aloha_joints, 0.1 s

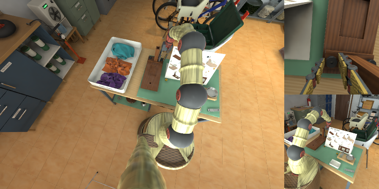R joints -2 44 22 59 9 60 -5, 757 58 885, -7 13 -99, -3 99 13, 38. Torso joints 213. Base. Camera 36 197 1678, 35 3 -93, 9 -100 0
[-0.028, 0.761, 0.379, 1.028, 0.153, 1.040, -0.088, 0.29, 0.213, 0.000, 0.000, 0.000]

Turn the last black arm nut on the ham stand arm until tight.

[-0.029, 0.758, 0.382, 1.026, 0.150, 1.040, -0.271, 0.21, 0.213, 0.000, 0.000, 0.000]
